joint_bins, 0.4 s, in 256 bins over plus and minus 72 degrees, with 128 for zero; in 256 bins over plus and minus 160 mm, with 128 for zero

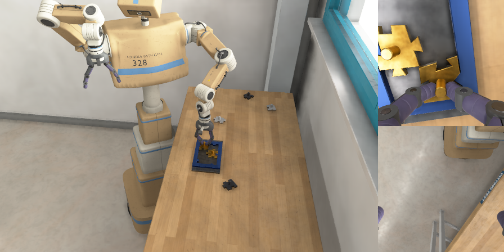R joints -24 146 60 113 -83 52 68, 304 -275 436, 0 0 -100, 0 100 0, 126, tips 0 -74 146, 0 74 147. L joints 86 12 -118 77 -61 1 -150, 417 176 44, 1 1 -100, -58 -81 -2, 6, tips 0 12 146, 0 -11 146. Torso joints 629. Base. Camera 1637 -319 1186, -75 25 -62, 33 95 -1

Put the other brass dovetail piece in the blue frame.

128 128 128 128 128 128 128 255 128 128 128 128 128 128 127 128 127 127 129 127 128 0 128 128 128 128 128 128 128 128 128 128
